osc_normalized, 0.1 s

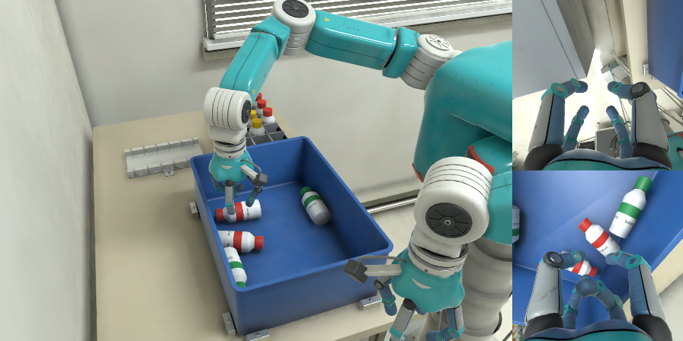R 539 -284 131, 0 0 -100, 82 -57 0, 1, tips 0 -31 123, 25 0 123, 0 -17 79, -25 0 123. L 482 123 200, -1 1 -100, 27 -96 -1, 43, tips 0 28 123, 28 0 123, 0 -28 123, -28 0 123. Base. Camera 818 296 693, -40 -69 -60, -86 50 -1

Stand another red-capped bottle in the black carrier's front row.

[0.001, 0.003, -0.059, 0.005, 0.000, 0.000, 0.98, 0.000, 0.000, 0.000, 0.000, 0.000, 0.000, 0.000, 0.000, 0.000, 0.000, 0.000, 0.000, 0.000, 0.000, 0.000, 0.000, 0.000, 0.000, 0.33, 0.000, 0.000, 0.000, 0.000, 0.000, 0.000, 0.000, 0.000, 0.000, 0.000, 0.000, 0.000, 0.000, 0.000, 0.000]
